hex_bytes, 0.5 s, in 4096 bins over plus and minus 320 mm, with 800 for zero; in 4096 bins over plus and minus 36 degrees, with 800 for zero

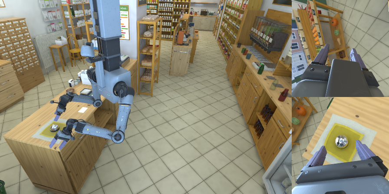R -831 1014 1220, -53 82 -22, -38 0 93, 94. L -652 991 841, -55 67 -50, 49 74 46, 70. Base. Camera 2050, 1 54 84, 100 -2 0

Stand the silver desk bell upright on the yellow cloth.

done
